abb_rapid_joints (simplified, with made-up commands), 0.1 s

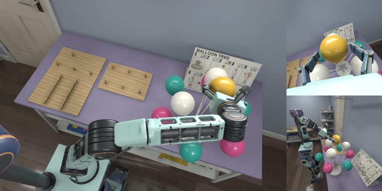R joints 77 20 9 69 47 70 -71, 422 -492 547, 80 -5 -60, -9 -100 -4, 118. Torso joints 376. Base. Camera -68 -274 1225, 48 10 -87, 28 -96 5
MoveAbsJ [76.8,20.3,9.0,69.3,47.1,70.3,-71.0], v10, fine, tool0;
g_MoveTo 118.3;
Set_torso [376.3];
Set_base [0.0,0.0,0.0];

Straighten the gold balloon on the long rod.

MoveAbsJ [75.4,21.0,9.3,70.1,46.9,67.8,-71.1], v150, fine, tool0;
